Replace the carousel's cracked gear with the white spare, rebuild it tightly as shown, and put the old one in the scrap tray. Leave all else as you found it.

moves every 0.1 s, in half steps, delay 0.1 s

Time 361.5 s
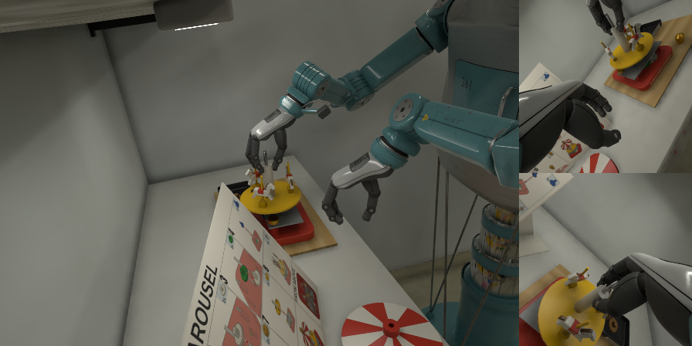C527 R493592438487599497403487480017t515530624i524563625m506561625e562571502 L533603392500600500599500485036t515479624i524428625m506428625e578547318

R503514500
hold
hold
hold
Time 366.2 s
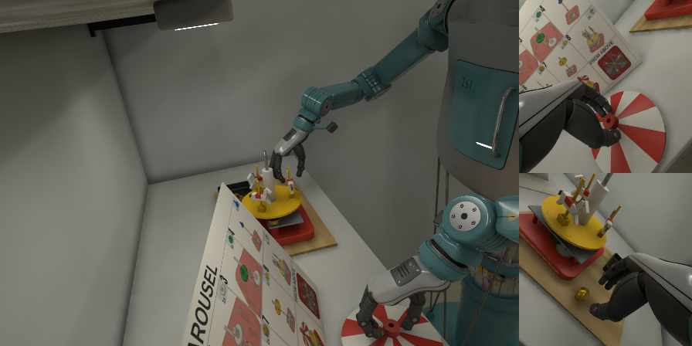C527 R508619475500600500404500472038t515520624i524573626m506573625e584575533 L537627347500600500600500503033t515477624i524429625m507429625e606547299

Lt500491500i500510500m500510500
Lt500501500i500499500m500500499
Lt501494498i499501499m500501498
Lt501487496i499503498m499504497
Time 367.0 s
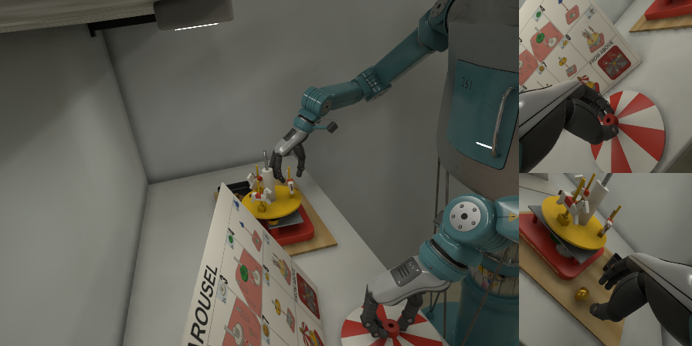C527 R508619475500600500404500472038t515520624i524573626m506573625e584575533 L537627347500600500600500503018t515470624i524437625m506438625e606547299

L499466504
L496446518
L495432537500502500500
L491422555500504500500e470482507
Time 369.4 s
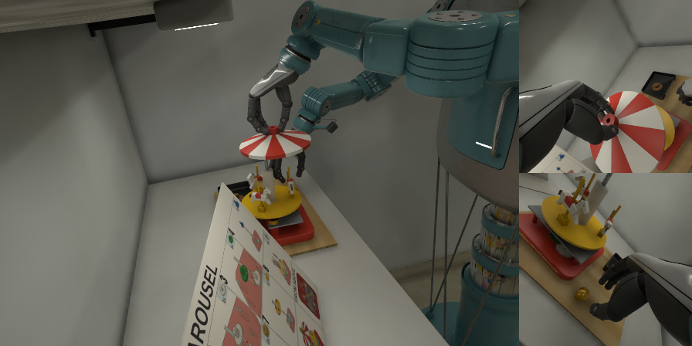C527 R508619475500600500404500472038t515520624i524573626m506573625e584575533 L498566432501600499599499487017t515470624i524438625m506438625e556525364

L483518514t500486496m501506498
R500500500 L494514500
hold
L499502499501500501500
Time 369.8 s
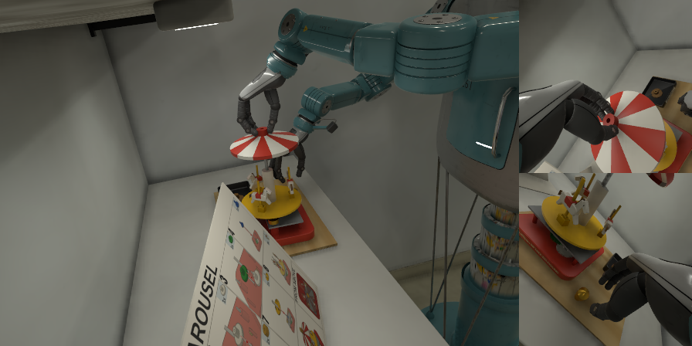C527 R508619475500600500404500472038t515520624i524573626m506573625e584575533 L493568437501600499599499486017t515470624i524438625m506438625e556527371

hold
hold
L500504500
L500508500
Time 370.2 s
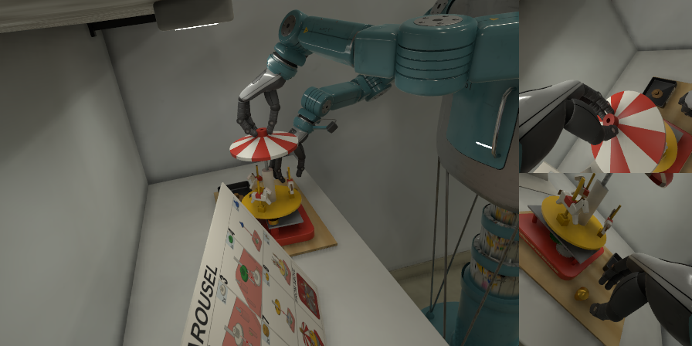C527 R508619475500600500404500472038t515520624i524573626m506573625e584575533 L493569437500600500599500486017t515470624i524438625m507437625e555527371

L500510500
L500510500
L500510500
L500510500
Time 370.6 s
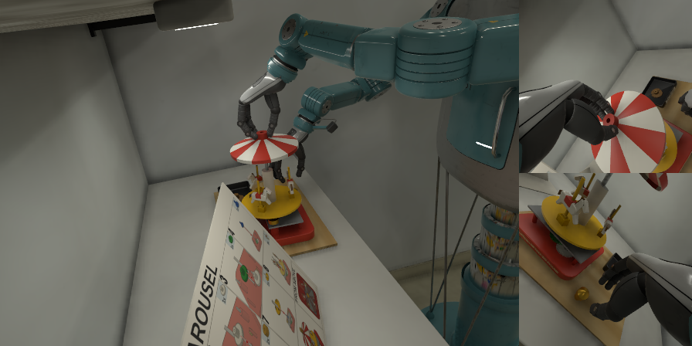C527 R508619475500600500404500472038t515520624i524573626m506573625e584575533 L493570437500600500599500486017t515470624i524438625m507437625e555528371

L500510500
L500510500
L500510500t502486496i498508497
L500510500
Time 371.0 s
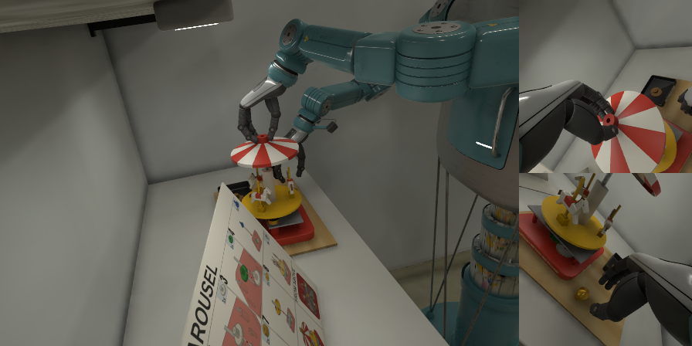C527 R508619475500600500404500472038t515520624i524573626m506573625e584575533 L493573437500600500599500486017t515470624i524438625m507437625e556529371

L500510500
L500510500
L500510500
L500510500
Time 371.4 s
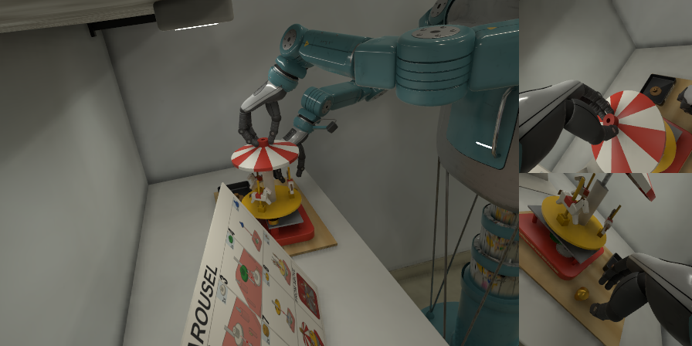C527 R508619475500600500404500472038t515520624i524573626m506573625e584575533 L493575437500600500599500486017t515470624i524438625m507438625e556531371

hold
hold
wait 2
L500500500
hold
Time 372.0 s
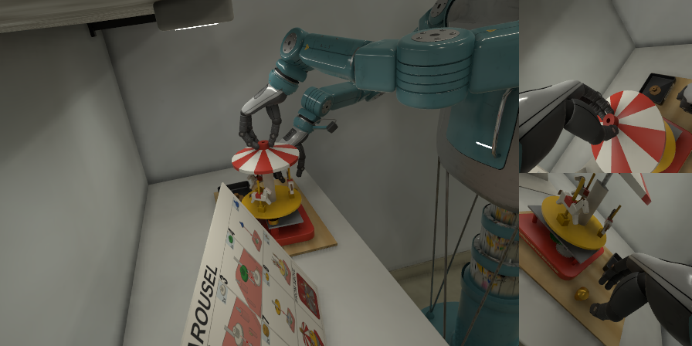C527 R508619475500600500404500472038t515520624i524573626m506573625e584575533 L493576437500600500599500486017t515470624i524438625m507438625e556531371

L500506500
L500520500e500504500
L500532500
L500530500
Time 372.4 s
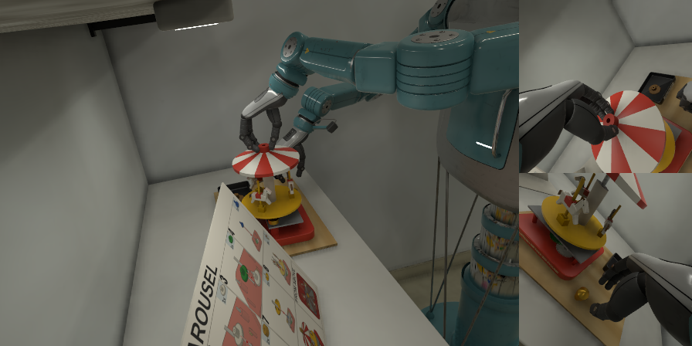C527 R508619475500600500404500472038t515520624i524573626m506573625e584575533 L493579437500600500599500486017t515470624i524438625m507438625e556532371

L500524500
L500520500
L500514500
hold
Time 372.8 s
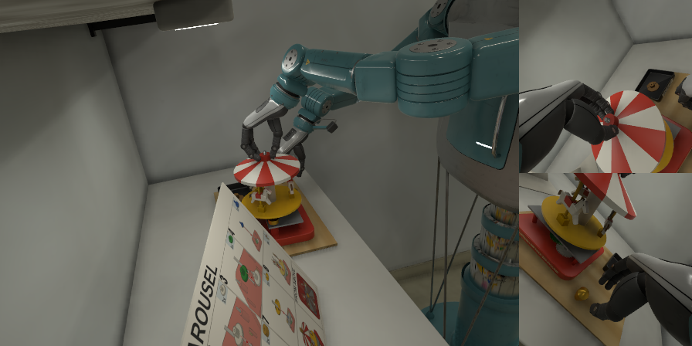C527 R508619475500600500404500472038t515520624i524573626m506573625e584575533 L493584437500600500599500486017t515470624i524438625m507438625e556535371

L500502500
hold
hold
hold
